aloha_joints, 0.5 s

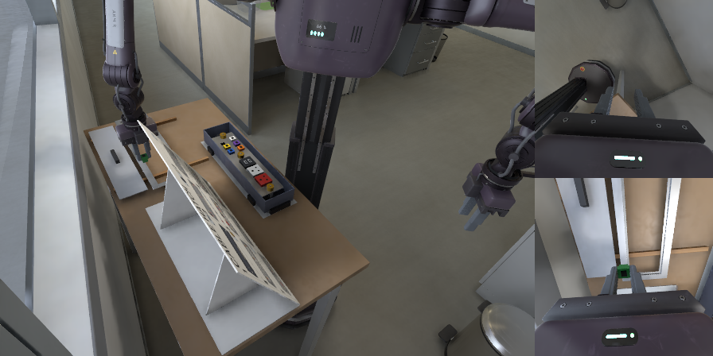R joints 17 100 -90 100 -18 -1 47, 147 -539 113, 0 0 -100, -69 73 0, 21. L joints 104 83 -124 119 -71 -8 34, 348 366 265, 0 0 -100, 100 0 0, 38. Torso joints 940. Base. Camera 919 -41 830, -72 -8 -69, -17 98 6
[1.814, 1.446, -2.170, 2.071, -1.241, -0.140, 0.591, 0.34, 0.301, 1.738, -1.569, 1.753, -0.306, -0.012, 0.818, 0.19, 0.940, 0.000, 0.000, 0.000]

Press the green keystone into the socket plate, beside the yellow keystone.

[1.813, 1.443, -2.171, 2.067, -1.238, -0.140, 0.590, 0.34, 0.177, 1.731, -1.917, 1.983, 0.166, -0.247, 0.718, 0.00, 0.940, 0.000, 0.000, 0.000]
